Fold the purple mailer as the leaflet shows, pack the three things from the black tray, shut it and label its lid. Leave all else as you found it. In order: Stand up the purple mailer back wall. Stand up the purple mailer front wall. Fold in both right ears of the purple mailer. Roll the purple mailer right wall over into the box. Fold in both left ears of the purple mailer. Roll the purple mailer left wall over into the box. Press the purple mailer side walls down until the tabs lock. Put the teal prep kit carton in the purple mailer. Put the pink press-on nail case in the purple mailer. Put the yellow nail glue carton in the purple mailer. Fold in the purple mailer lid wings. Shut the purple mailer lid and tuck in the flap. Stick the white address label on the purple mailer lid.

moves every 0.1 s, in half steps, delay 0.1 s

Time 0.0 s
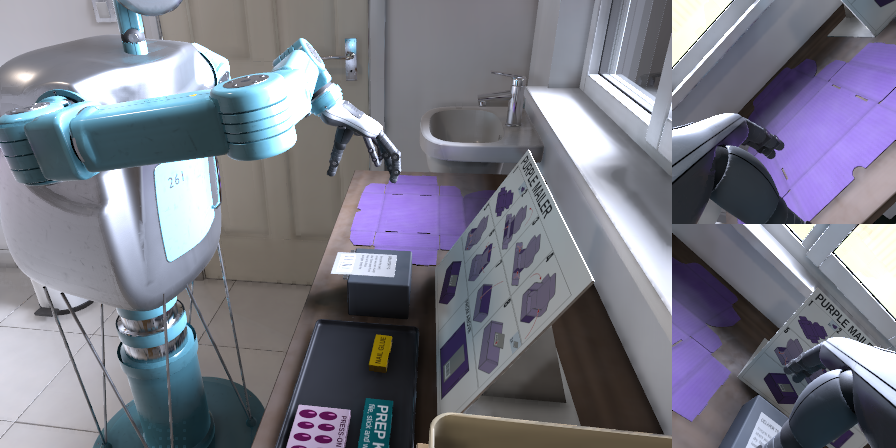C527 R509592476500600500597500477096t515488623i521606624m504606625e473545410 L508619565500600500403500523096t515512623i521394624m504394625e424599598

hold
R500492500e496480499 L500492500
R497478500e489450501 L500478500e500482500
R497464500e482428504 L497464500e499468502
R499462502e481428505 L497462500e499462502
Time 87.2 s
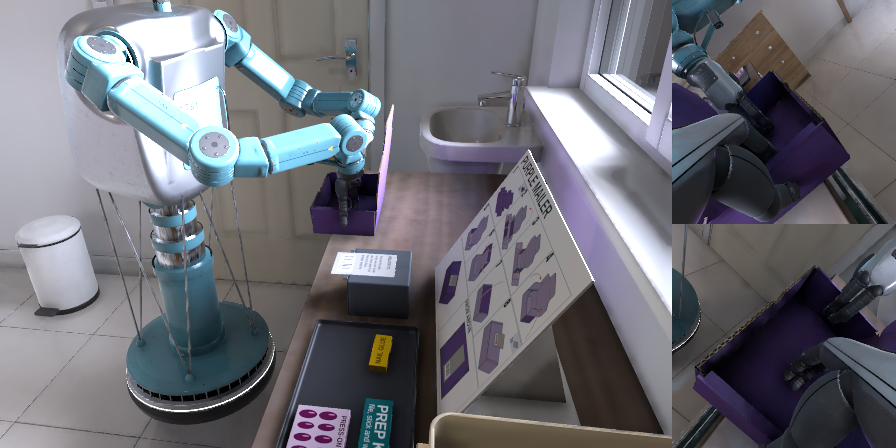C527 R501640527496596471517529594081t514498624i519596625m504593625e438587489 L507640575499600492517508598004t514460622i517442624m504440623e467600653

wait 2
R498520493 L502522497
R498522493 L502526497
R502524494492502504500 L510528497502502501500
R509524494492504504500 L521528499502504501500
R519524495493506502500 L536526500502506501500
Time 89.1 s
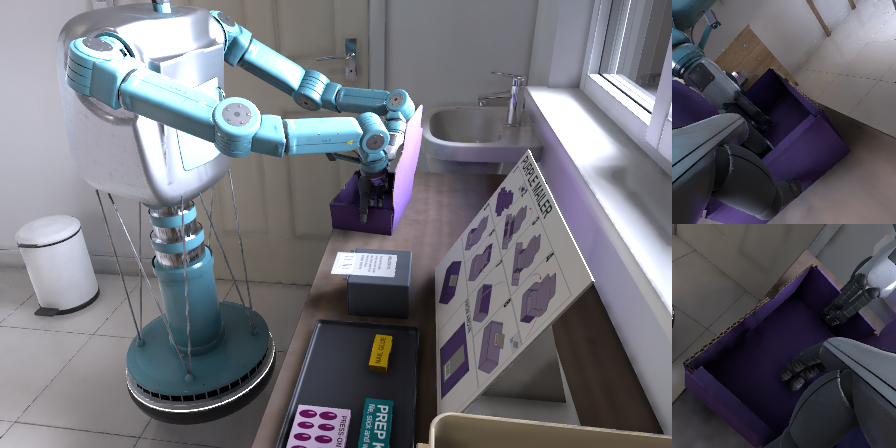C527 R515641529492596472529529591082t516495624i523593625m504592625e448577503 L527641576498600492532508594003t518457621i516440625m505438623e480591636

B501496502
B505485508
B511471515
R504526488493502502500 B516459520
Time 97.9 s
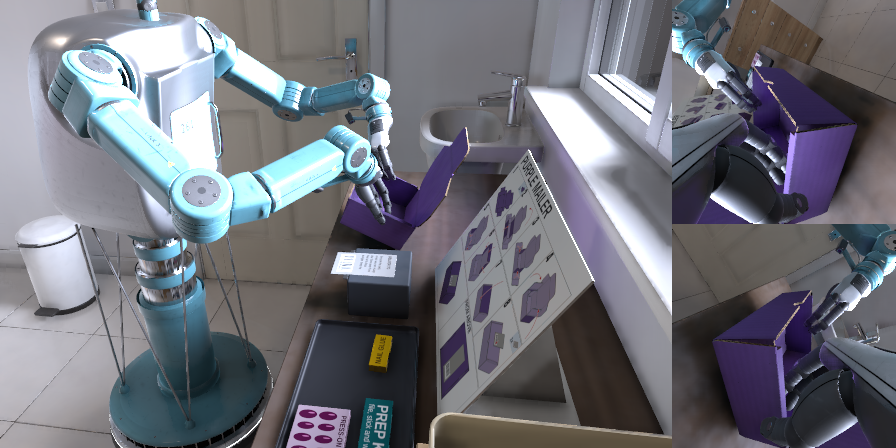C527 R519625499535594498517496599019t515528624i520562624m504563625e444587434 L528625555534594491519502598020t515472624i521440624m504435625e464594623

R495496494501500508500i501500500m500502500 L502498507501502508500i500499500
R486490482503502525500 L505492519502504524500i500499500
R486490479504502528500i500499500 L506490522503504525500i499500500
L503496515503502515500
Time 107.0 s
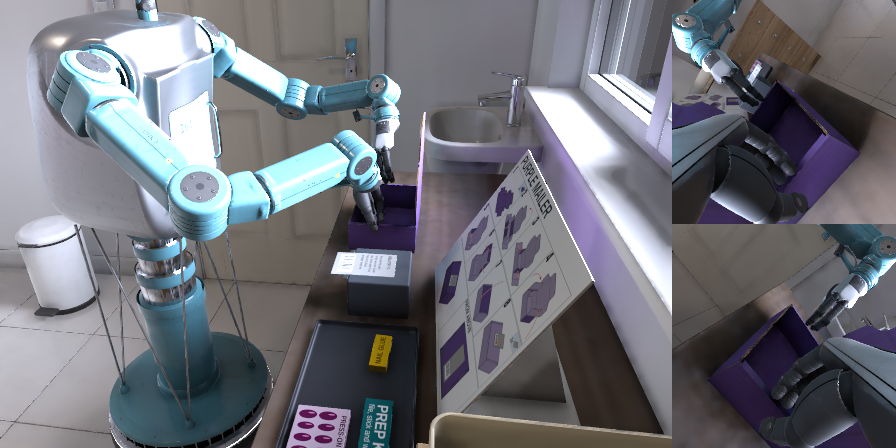C527 R516628496521598500519496598023t515528625i521566626m505565626e445585433 L529627558519598491521505598022t515472625i521434626m504435626e467592620

R501458498503514502500i500501500 L502456501498486509500i501497500
R496468495506522505500t500499500i499496499m500501500 L501462508495480514500t500501500i499504499m500499500
R497478490509528504500i499495499e486492479 L505472514491476518500i499506499
R495482486509532504500t500497500i500498499m500503500 L504478521491472521500t500502500i499504499
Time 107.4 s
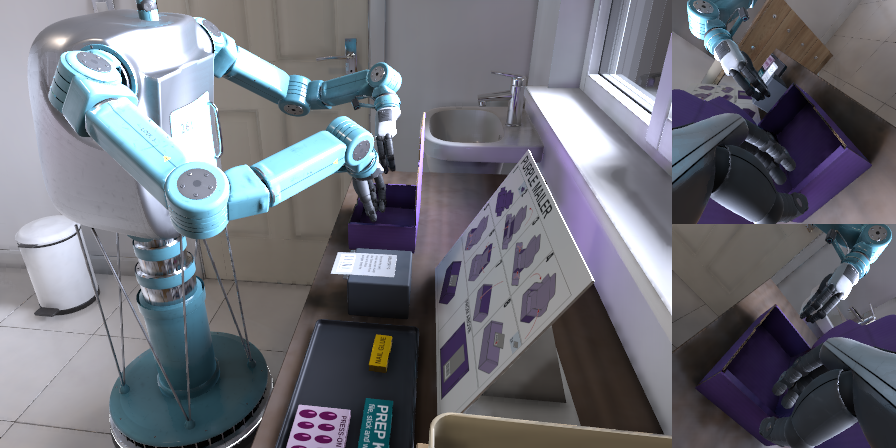C527 R515620495519598501531493595025t515528625i521569626m505566626e444583431 L529620560513599491509508599025t515472625i522430626m504434626e469590621

R491482483512532504500t500498500 L502478527490472523500t500501500m500499500
R488486476512532504500t500496500i500503500m500504500 L502482534490472523500t500502500i500499499m500498500
R487488470511532506500 L502488540491474521500
R483492467511532506500t500496500i500503500m500504500 L503492545491474521500t500502500i500498500m500497500
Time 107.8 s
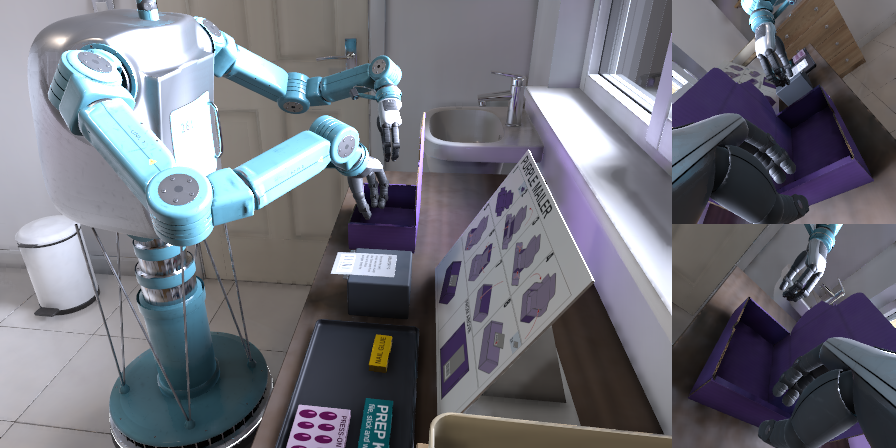C527 R513617490516599505553487584030t515525625i521569626m505569626e439583425 L529615565499599485487515598026t515474625i521433625m504433626e467589624

R481492463511532506500t500496500i500503500m500504500 L502494550490472520500t500502500
R478496460511532506500i500503500 L500498540492478517500
R476496456511532506500t500495500i500505500m500505500 L500500520
R480500464509524504500 L501500506
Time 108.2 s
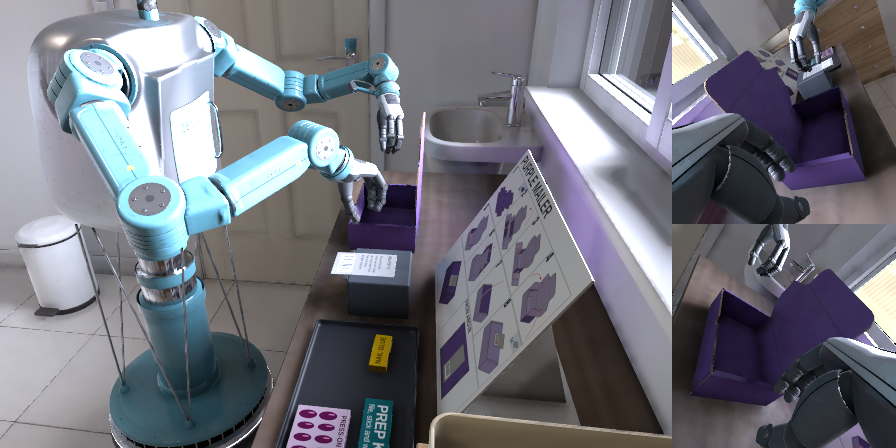C527 R509615483514599509571484568038t515520625i521573626m504573626e431583418 L529614574489597478468518593030t515476625i521431625m504430626e464588629

hold
R498502496500502500500
hold
hold
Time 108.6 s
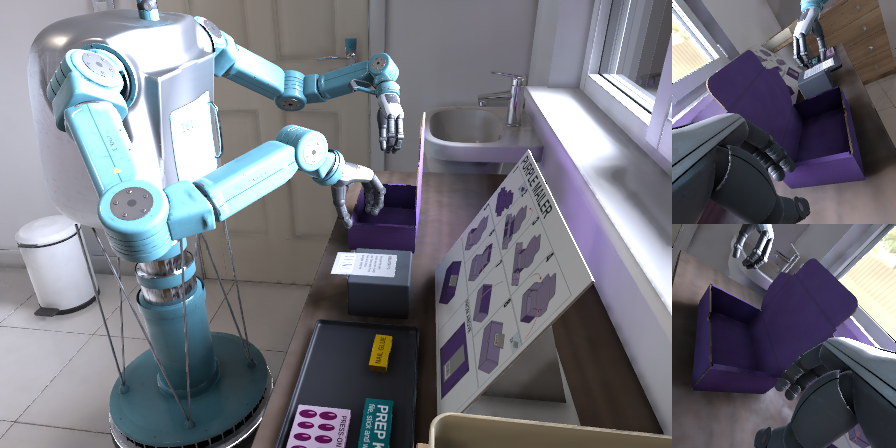C527 R507615479514598511577483562045t515517625i521576626m504577626e426583415 L529614574489597478468518593030t515476625i521431626m504430626e464588629

hold
R500494447499512492500
R497488395496526482500t500499500i500501500
R494490370496532479500
R496494371495530481500
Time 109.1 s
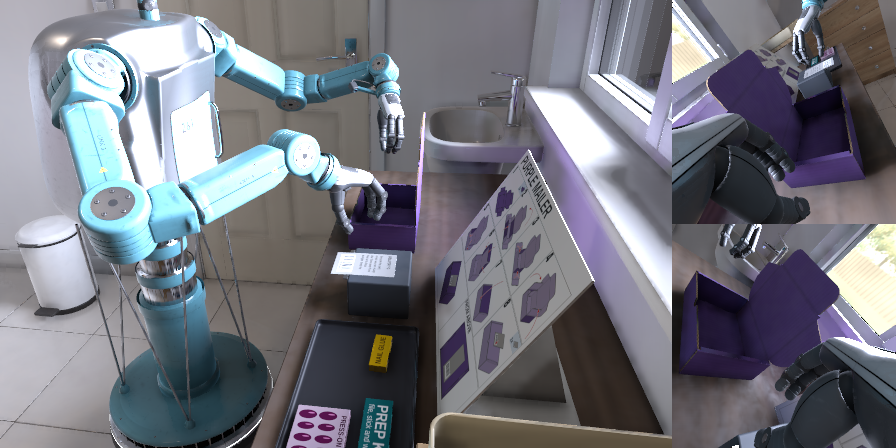C527 R507614468521598508581478555045t515517625i521577626m504577626e419581410 L529614574489597478469518593030t515476625i521431626m504430626e464588629

R499498373494530485500
R499500373493532490500t500499500i500501500m500501500
R498500370493532492500
R498502370495532494500m500502500
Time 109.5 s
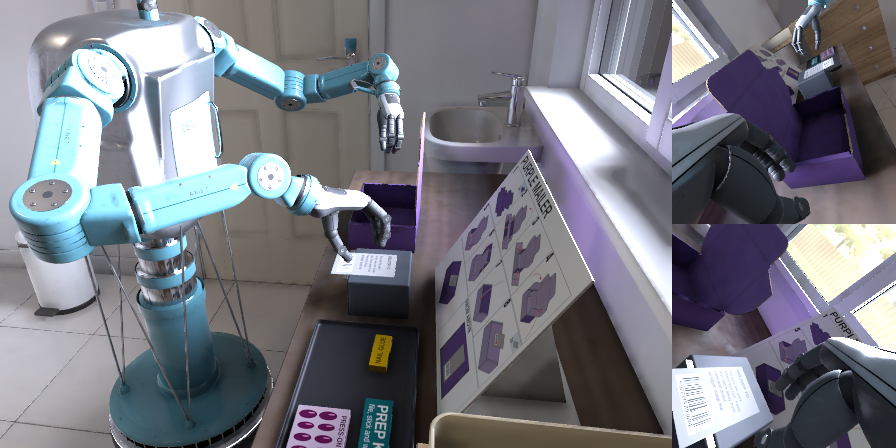C527 R507613440532595497588471536046t515516625i521577626m504577626e404574403 L529614574489597478468518593030t515476625i521431626m504430626e464588629

R501502370499532504500
R504504367505530516500t500499500i500501500
R508508365510530523500
R506516366512532527500
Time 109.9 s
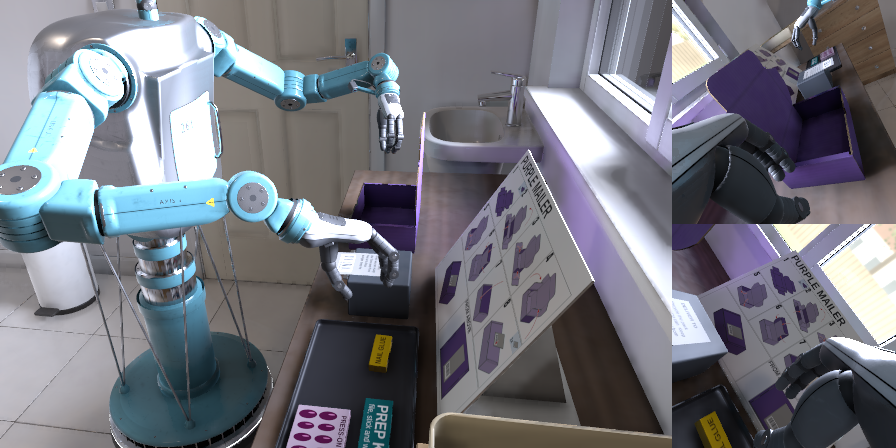C527 R507613412528596490595474515048t515516625i521578626m504579626e399569400 L529614574489597478469518593030t515476625i521431626m504430626e464588629

R506522374511530526500
R505528385510528523500t501499500
R506542396510526520500
R505550411509522517500
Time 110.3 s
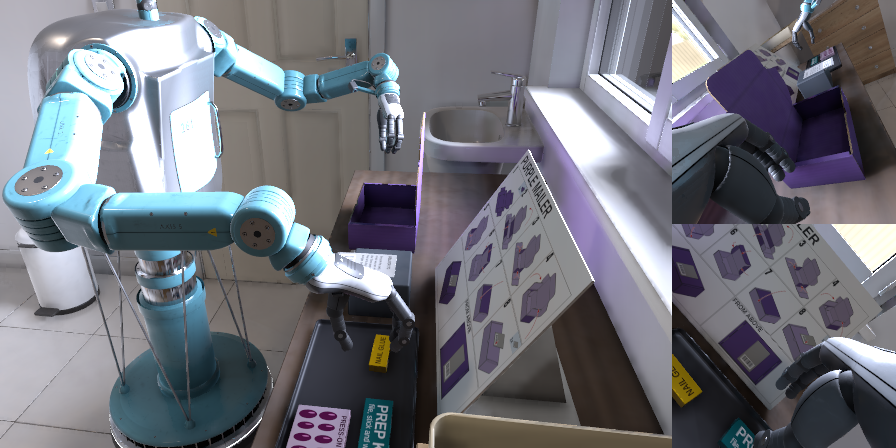C527 R507618385508600495599491492049t515515625i521579626m504579626e408570402 L529614574489597478469517593030t515476625i521431626m504430626e464588629

R502536448504512511500
R501514483
hold
hold
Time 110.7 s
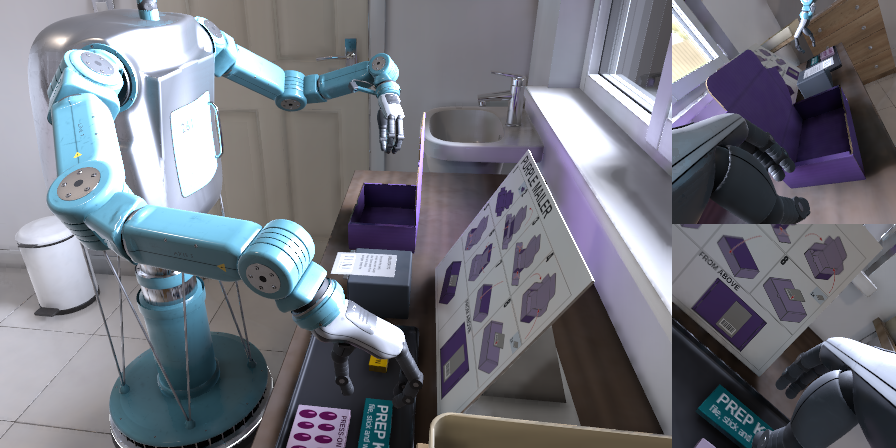C527 R507624373500600500598500482050t515514625i521579626m504579626e418572406 L529614574489597478469517593030t515476625i521431626m504430626e464588629

R502502501500500500500
hold
R500516500t500501500i500499500m500499500
R499544502
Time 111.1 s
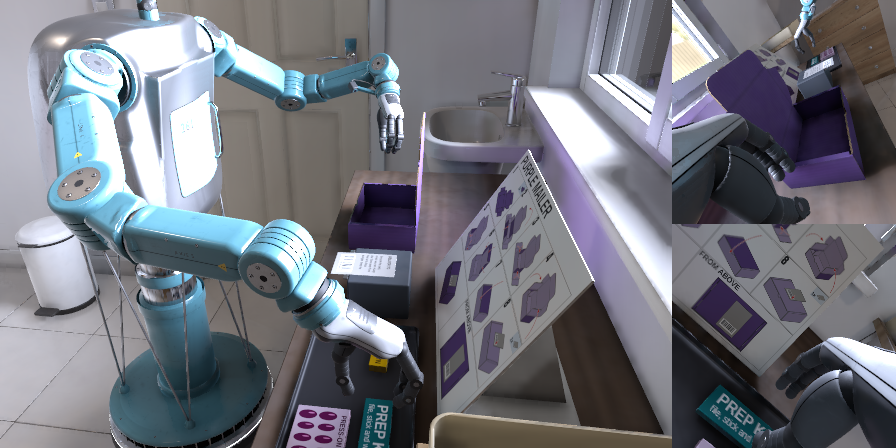C527 R507625373500600500598500482050t515514625i521579626m504579626e418572406 L529614574489597478469517593030t515476625i521431626m504430626e464588629

R500562503
R500560503
R502548501
R500540500
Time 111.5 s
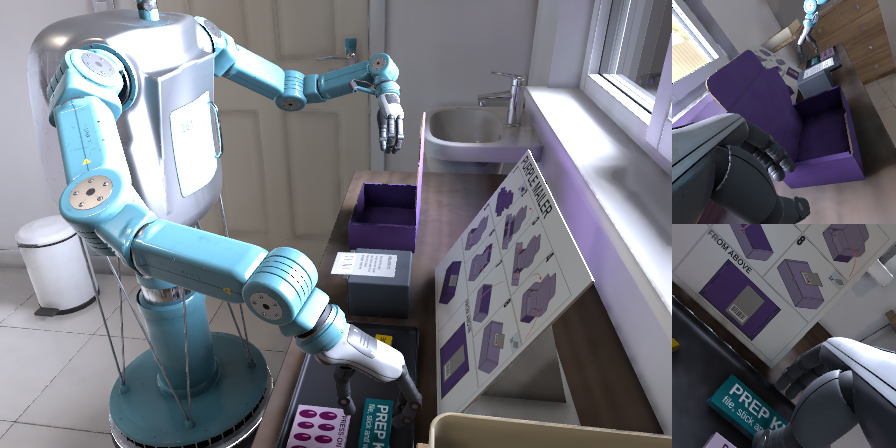C527 R507635374500600500598500482048t515515625i521578626m504578626e420576408 L529614574489597478469517593030t515476625i521431626m504430626e464588629

R500532500
R500526500
R500518500
hold
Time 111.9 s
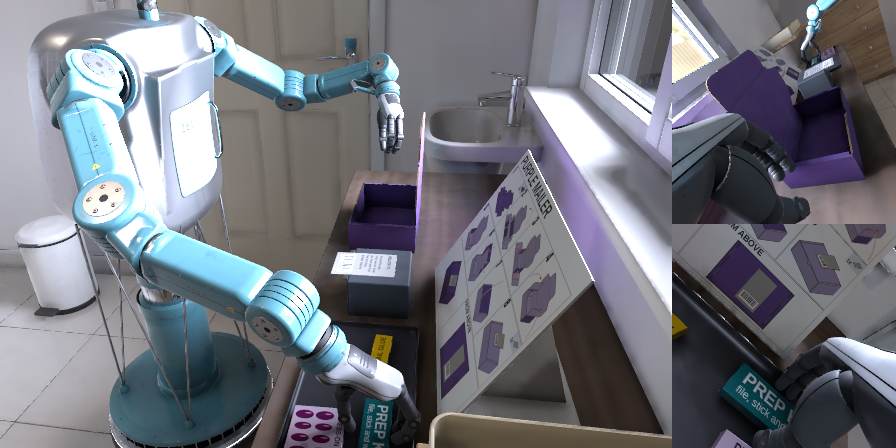C527 R507642374500600500598500482048t515515625i521578626m504578626e422579411 L529614574489597478469517593030t515476625i521431626m504430626e464588629

hold
R500500500t500503500i500496500m500496500
Rt500505500i500494500m500494500
Ri500493500m500494500
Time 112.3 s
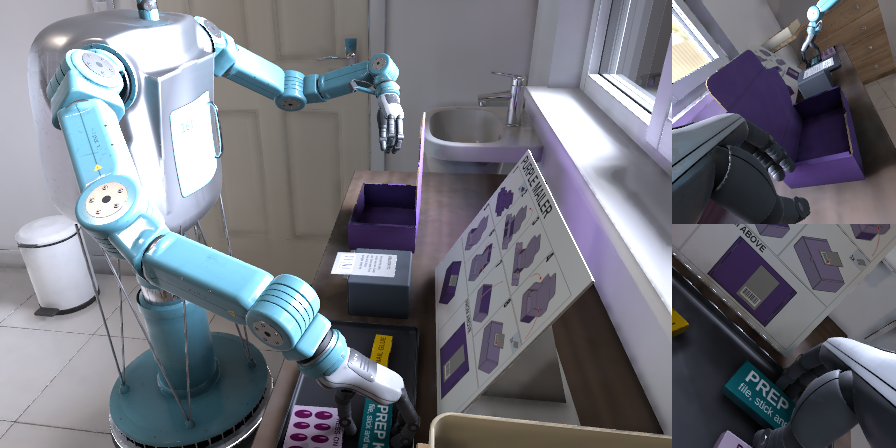C527 R507643374500600500598500482045t516517625i521576626m504576626e423580411 L529614574489597478469517593030t515476625i521431626m504430626e464588629

Rt500505500i500493500m500494500
Rt500501500i500493500m500494500
Rt500502499i500497499m500499499
Rt500508498i500495498m500498498
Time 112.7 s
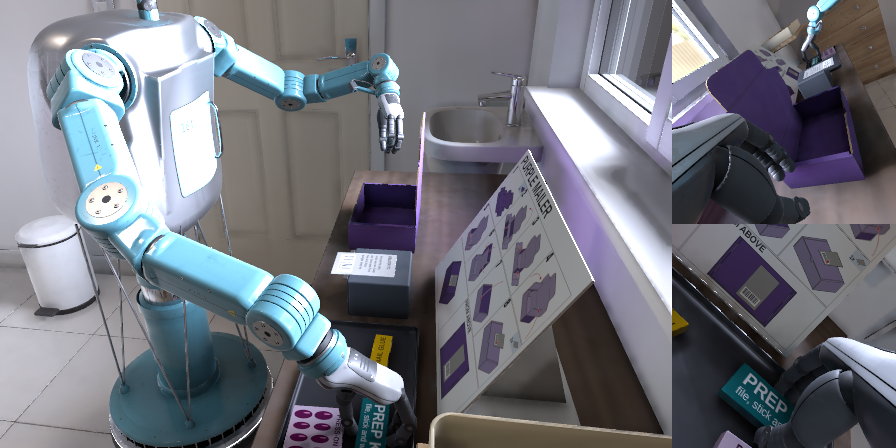C527 R507643374500600500598500482037t515518625i521570626m504570626e423580411 L529614574489597478469517593030t515476625i521431626m504430626e464588629

Rt501515497i499494498m500498498
Rt501515497i499492498m500496499
hold
Ri500491498
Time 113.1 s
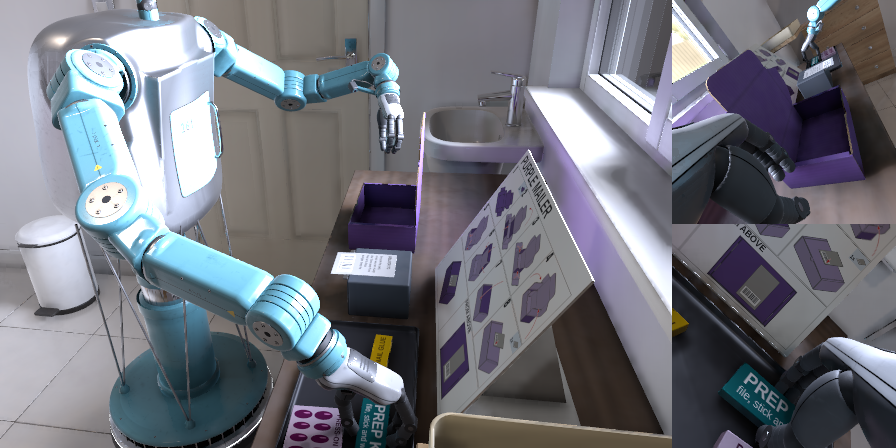C527 R507643374500600500598500482035t515520624i521570625m504571625e423580411 L529614574489597478469517593030t515476625i521431626m504430626e464588629

Rt501513498
hold
R500496500
R500480500e491486488
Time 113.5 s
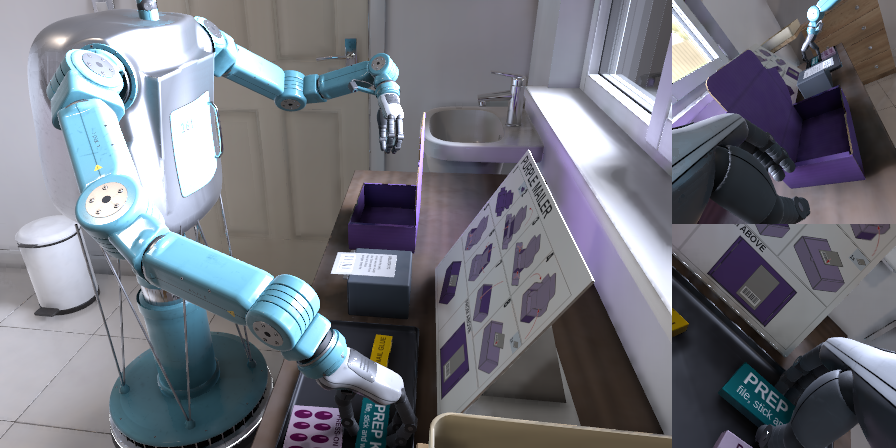C527 R507643374500600500598500482035t515520624i521570625m504571625e423580411 L529614574489597478469517593030t515476625i521431626m504430626e464588629

R500460503
R502436514500500497500
R502420534498498496500 L500500500
R503410565496498495500
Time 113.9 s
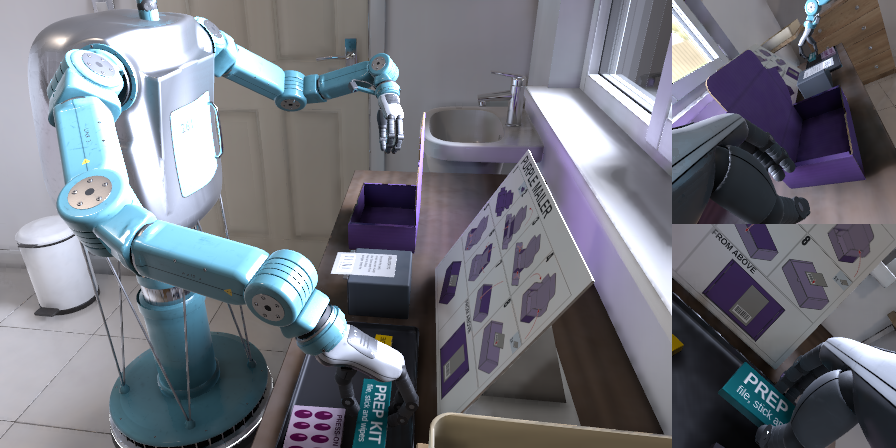C527 R507633376501600499598499483035t515520624i521570625m504571625e419576408 L529614574489597478469517593030t515476625i521431626m504430626e464588629

R507410593495498494500
R509426610494498488500
R508448617494496485500
R509468623493496482500
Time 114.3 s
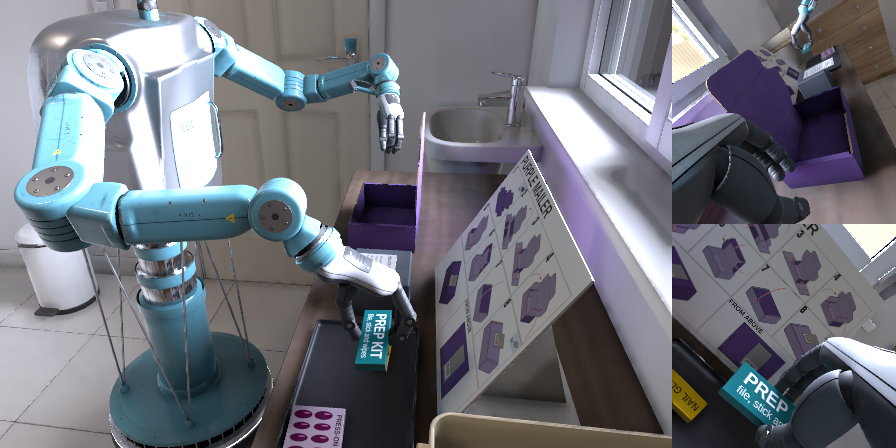C527 R509616395508599494598491484035t515520624i521570625m504571625e410571403 L529614574489597478469517593030t515476625i521431626m504430626e464588629

R508482627495496481500
R509492630499496482500
R510498629501496483500
R510502626501496486500e531540526
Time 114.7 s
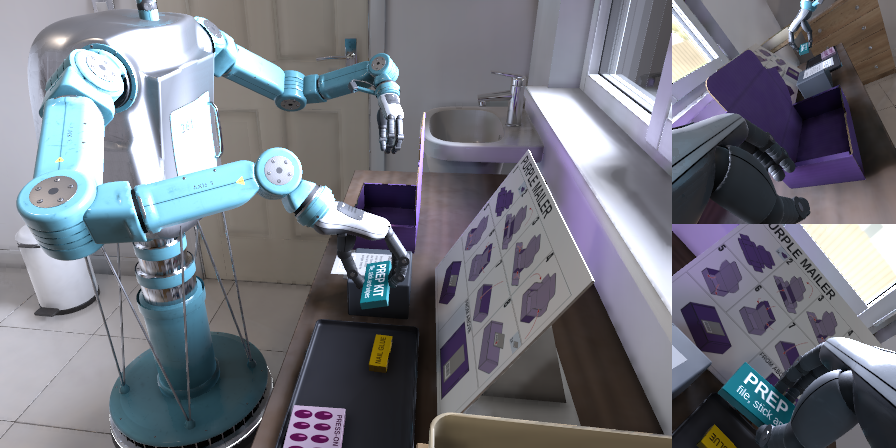C527 R512612422522597491597477487035t515520624i521570625m504571625e408574404 L529614574489597478469517593030t515476625i521431626m504430626e464588629

R507502626503496490500
R505500625506496492500
R500500626508496496500
R488500624506496502500
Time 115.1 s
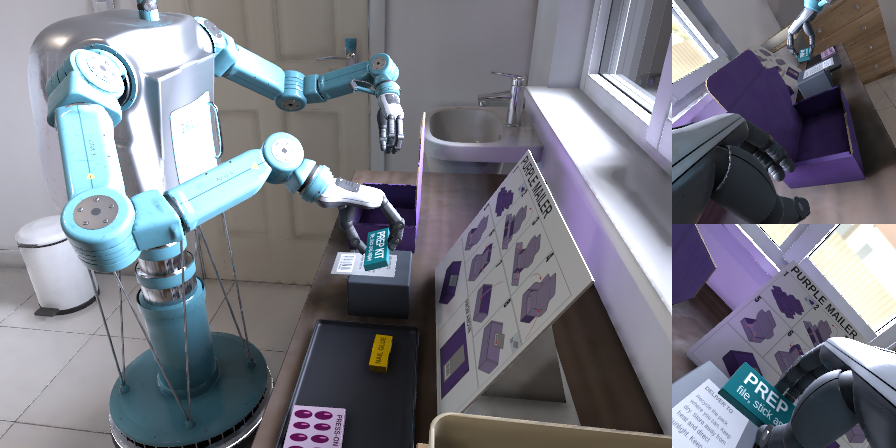C527 R513613449529595494595470489035t515520624i521570625m504571625e416584410 L529614574489597478469517593030t515476625i521431626m504430626e464588629

R478500624507496508500
R476500623507496510500e556530558
R483500621506496512500e562524567
R505506622503496515500e574520584
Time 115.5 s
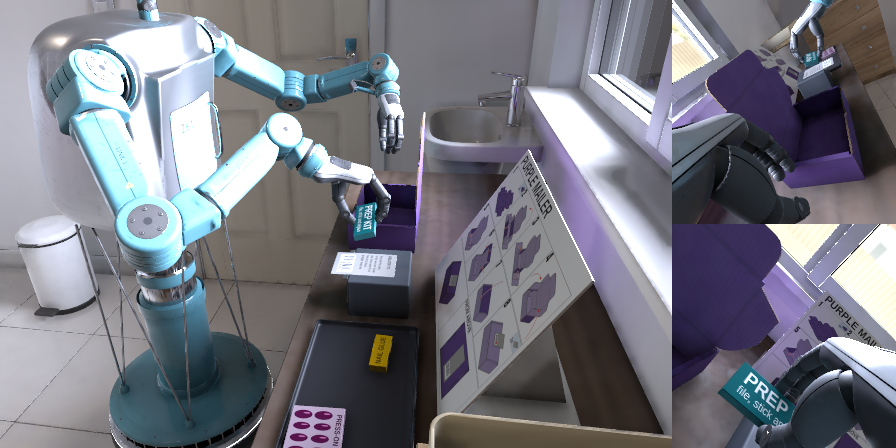C527 R509613475524597500597476490035t515520624i521570625m504571625e427592422 L529614574489597478469517593030t515476625i521431626m504430626e464588629

R524512624503496520500e581512602
R532518620501496521500e577502607
R534520614501496518500e564494604
R534522604499496514500e553490599
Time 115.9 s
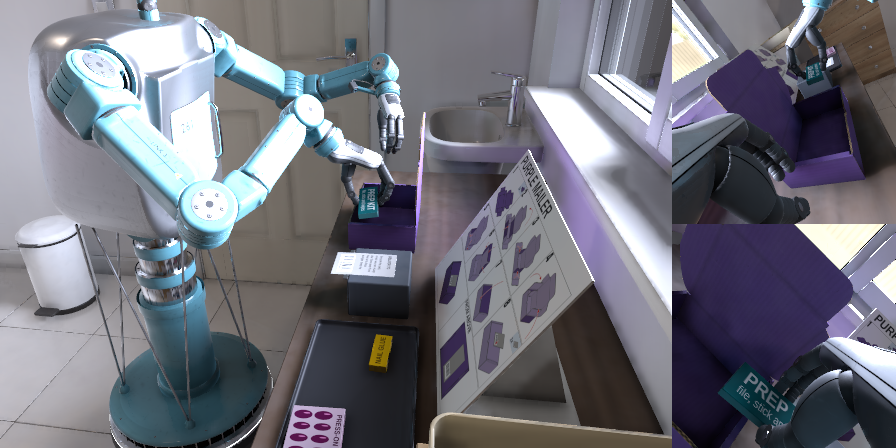C527 R513616501510599502599490493035t515520624i521570625m504571625e443595442 L529614574489597478469517593030t515476625i521431626m504430626e464588629

R533522596499498512500e542486593
R536522585497498510500e534482587
R535520572498498509500e527478576
R522512544
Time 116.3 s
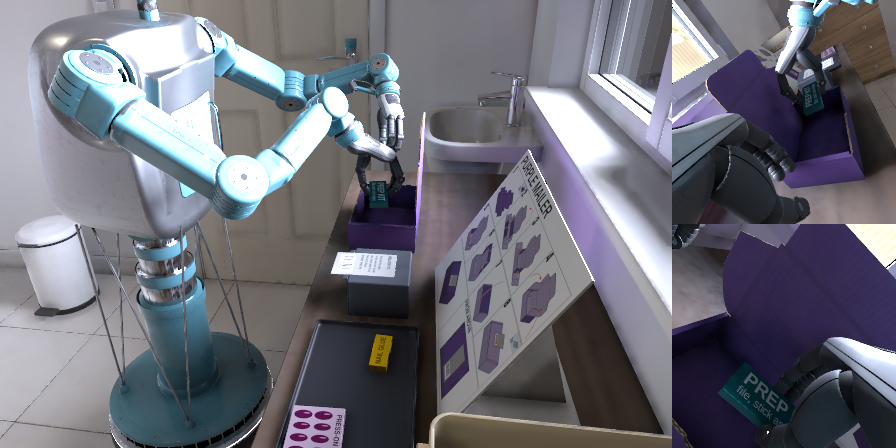C527 R520620521501600500600499494035t515520624i521570625m504571625e453592463 L529614574489597478469517593030t515476625i521431626m504430626e464588629

hold
hold
hold
hold
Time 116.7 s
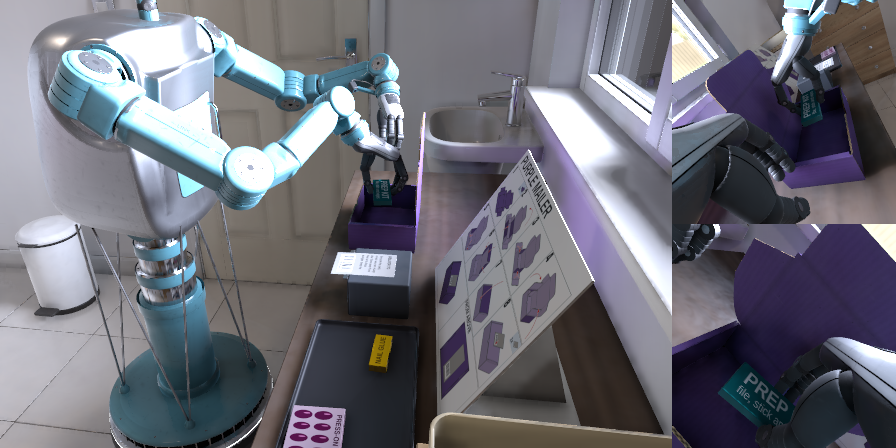C527 R522621525500600500600500495035t515520624i521570625m504571625e455590469 L529614574489597478469517593030t515476625i521431626m504430626e464588629

hold
R501502498
hold
R501500498
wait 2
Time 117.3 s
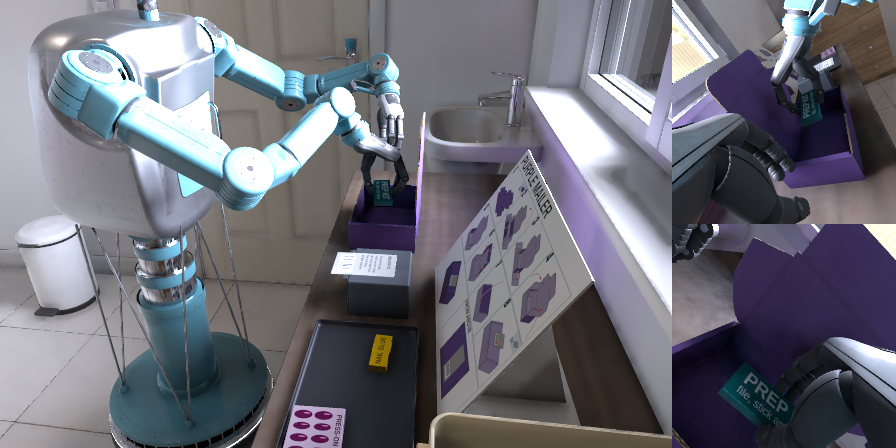C527 R522621524500600500600500495035t515520624i521570625m504571625e455590468 L529614574489597478469517593030t515476625i521431626m504430626e464588629

hold
R506536499
R508570499
R506580499
R506566499
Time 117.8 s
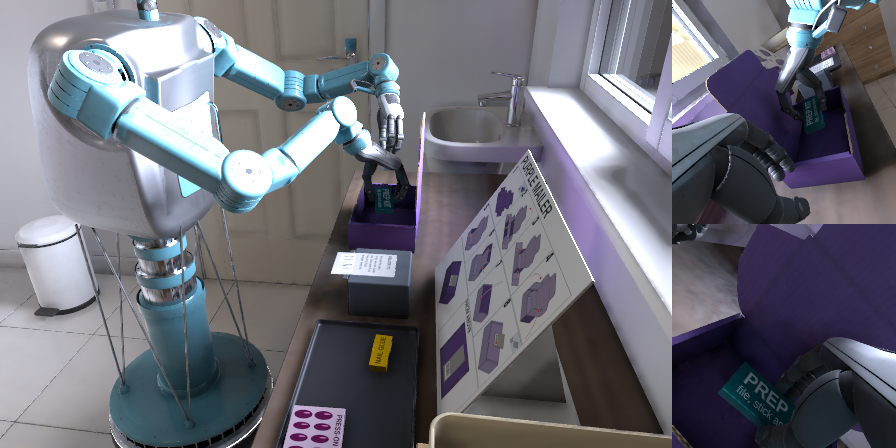C527 R523629524500600500600500495035t515520624i521570625m504571625e453592469 L529614574489597478469517593030t515476625i521431626m504430626e464588629

R503554500
R500542500
R500532500
R500522500t501510498i500493498m500497499
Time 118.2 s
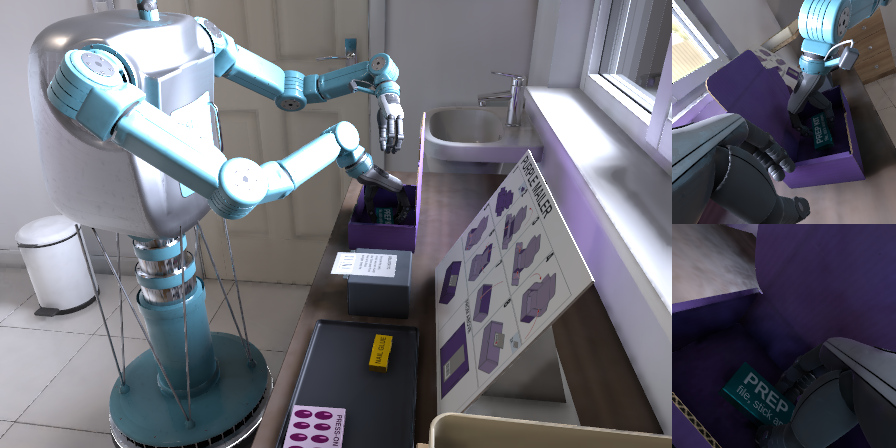C527 R524641524500600500600500495035t515520624i521570625m504571625e450596470 L529614574489597478469517593030t515476625i521431626m504430626e464588629

R500512500t500503500i500498500m500499500
Rt500499500i500501500m500501500
Rt500499500i500502500m500502500
Rt500499500i500502500m500502500
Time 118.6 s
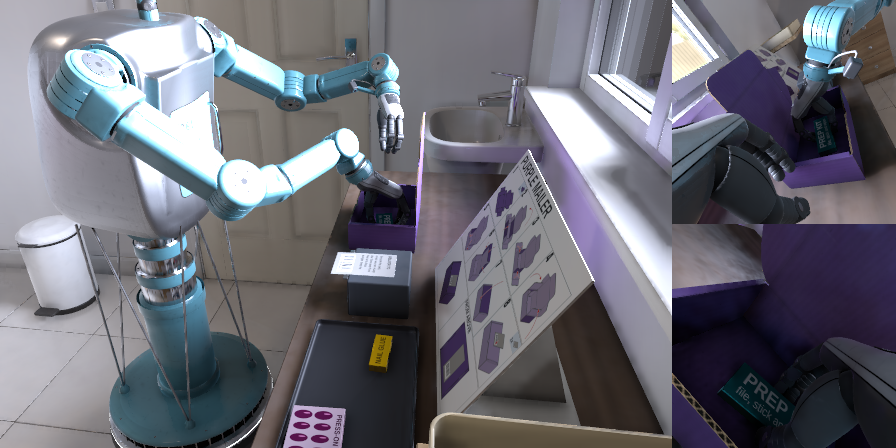C527 R524644524500600500600500495038t515518624i521571625m504572625e450597471 L529614574489597478469517593030t515476625i521431626m504430626e464588629

Rt500498500i500503500m500503500
Rt500495500i500508500m500506500
Rt500495500i500510500m500507500
Rt500497500i500509500m500505500
Ri500503500
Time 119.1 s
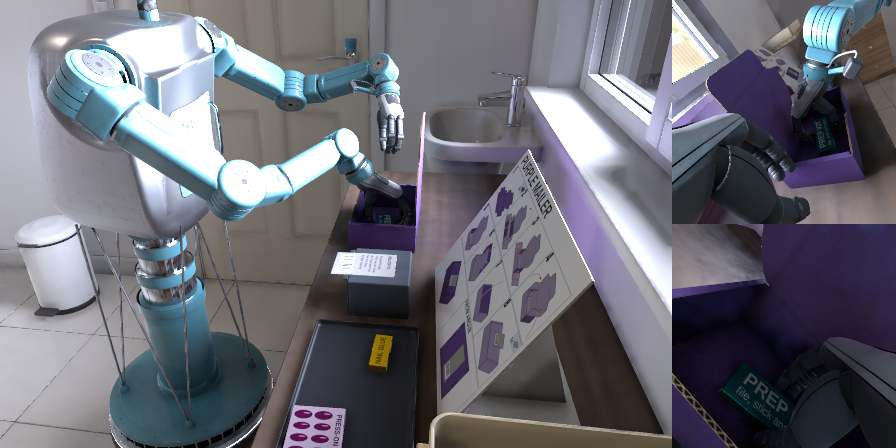C527 R524644524500600500600500495049t515514624i521578625m504577625e450597471 L529614574489597478469517593030t515476625i521431626m504430626e464588629

Ri500499500m500502500
hold
Rt500501500i500498500
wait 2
R500476500m500499500
R500448500e514482491
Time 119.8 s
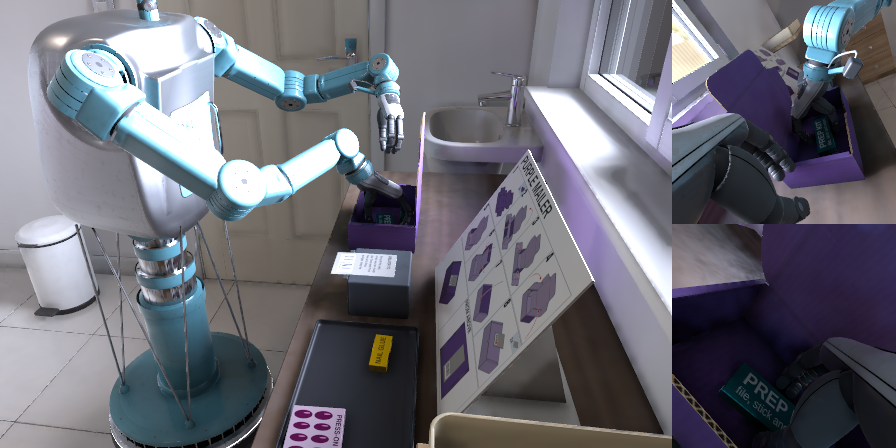C527 R524644524500600500600500495051t515514624i521580625m504580625e450597471 L529614574489597478469517593030t515476625i521431626m504430626e464588629

R497414500e521472489
R495398496t500499500i500501500m500501500e524468488
R486414479500502497500m500501500e512482471
R474442452501502496500t500497500i500502500m500502500
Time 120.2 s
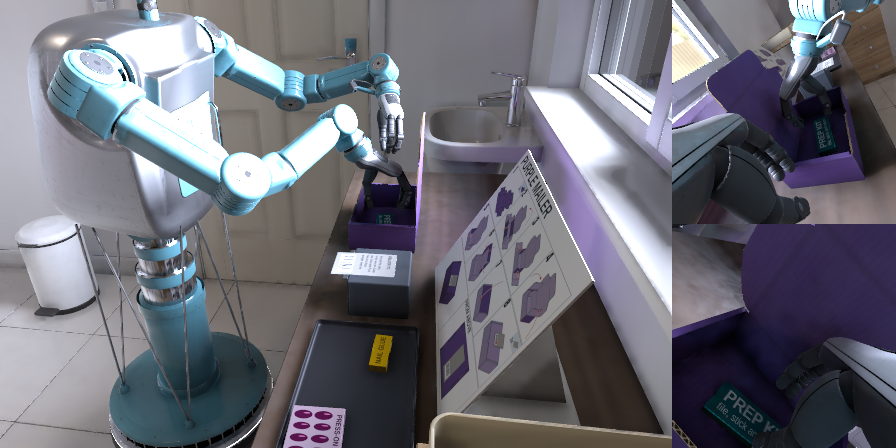C527 R524628524500600500600500495051t515514624i521580625m504580625e453592468 L529614574489597478469517593030t515476625i521431626m504430626e464588629

R460462411502502491500t500498500m500502500
R450470378503502487500t500497500i500502500m500503500
R449470366501502483500i500502500
R457468369500502480500t500498500i500502500m500502500e429500375
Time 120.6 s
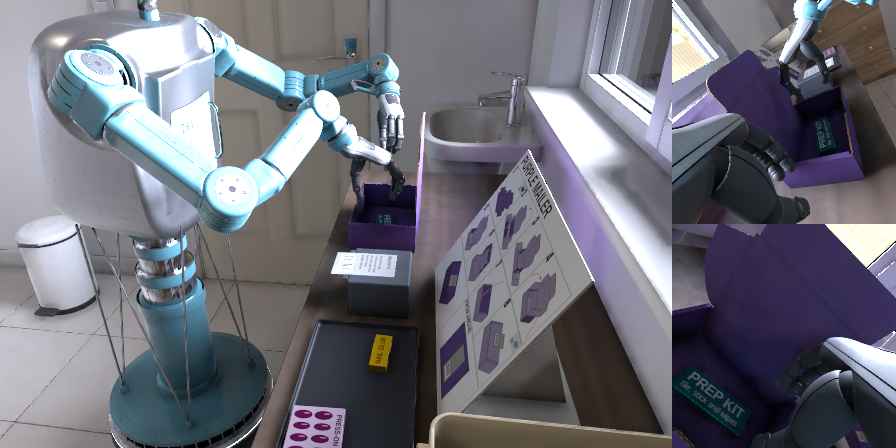C527 R516617507508600502599492493055t515512624i521582625m504582625e447595451 L529614574489597478469518593030t515476625i521431626m504430626e464589629

R473478371499502482500t500497500i500503500m500502500e425488384
R485492368496502482500m500502500e419482395
R496500366495502484500t500497500i500503500m500503500e418474407
R499502366493502487500
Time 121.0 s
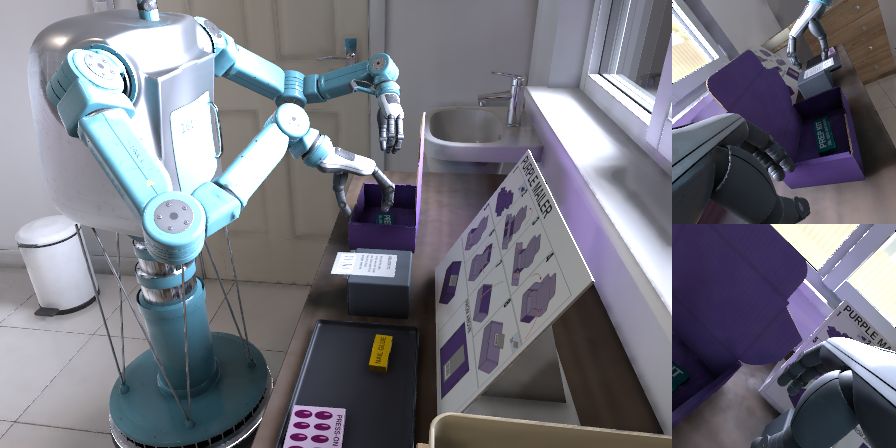C527 R510613479522598501597478492061t515509624i521585625m504585625e431593426 L529614574489597478469518593030t515476625i521431626m504430626e464588629

R491500367492502491500t500497500i500503500m500503500
R477500369491504496500
R468500370492504501500t500497500i500503500m500503500
R466500370492502504500
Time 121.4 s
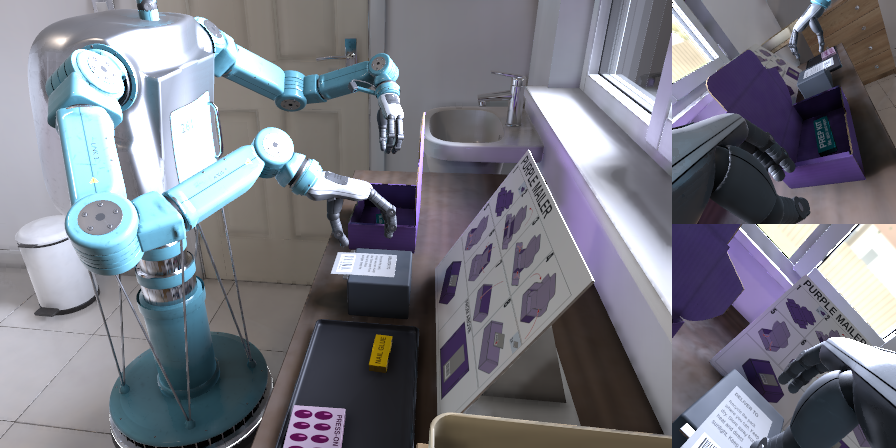C527 R508613451529596495595471492067t515506624i521588625m504588625e413585410 L529614574489597478469518593030t515476625i521431626m504430626e464588629

R462500372493502510500t500496500i500503500m500503500e429416451
R458500374496504515500t500497500
R461502370501504518500t500496500i500503500m500503500
R467508369504502518500m500503500
